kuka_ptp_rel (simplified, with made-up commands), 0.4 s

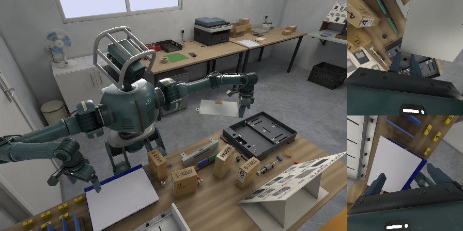R joints 115 83 -98 135 -75 100 -78, 296 -312 987, 0 0 -100, -76 -65 0, 110. L joints 125 94 -99 103 94 -116 58, 321 512 1035, 0 0 -100, -75 66 0, 23. Torso joints 339. Base. Camera 865 -221 1673, -69 39 -61, 51 86 -2

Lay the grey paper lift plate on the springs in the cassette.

L: PTP_REL {A1 -19.24, A2 3.34, A3 19.02, A4 -4.93, A5 -2.07, A6 -0.29, A7 18.97}
L: GRIP(0.0)
